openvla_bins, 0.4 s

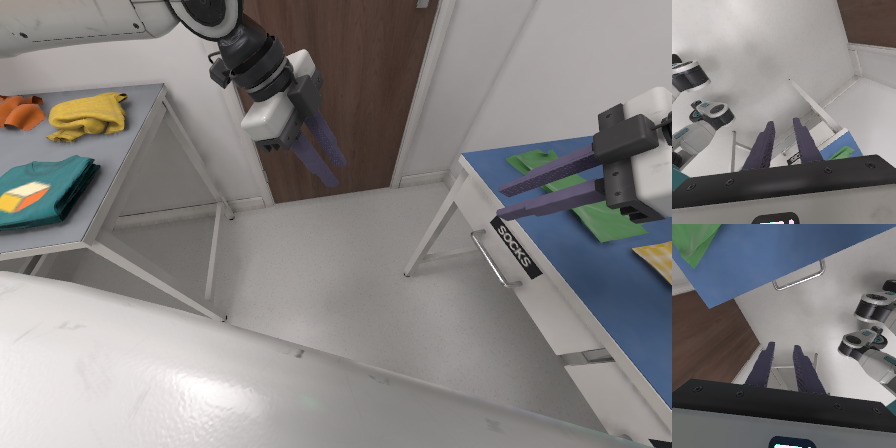R 279 -36 367, -30 25 92, -32 88 -34, 34. L -3 -97 411, 45 46 77, 32 -88 34, 34. Base. Head 14 54. Camera 1145, 0 -58 -81

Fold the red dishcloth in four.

128 128 128 128 128 128 68 128 128 128 128 128 128 68 115 129 112 128 128
